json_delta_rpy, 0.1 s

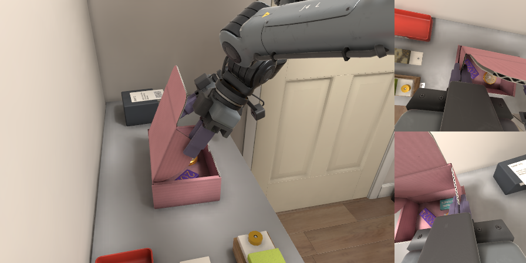R 477 -231 126, 85 -5 -53, -6 -100 -1, 6. L 485 -25 146, 54 -2 -84, -3 -100 0, 6. Camera 581 469 497, -18 -83 -52, -98 21 0

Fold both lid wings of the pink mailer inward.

{"right": {"position": {"x": -4.4, "y": -1.3, "z": -8.2}, "rotation": {"roll": -0.9, "pitch": -5.6, "yaw": 0.8}, "grip": 0.00}, "left": {"position": {"x": -5.8, "y": 0.4, "z": -10.1}, "rotation": {"roll": 0.4, "pitch": -5.9, "yaw": -0.7}, "grip": 0.23}}
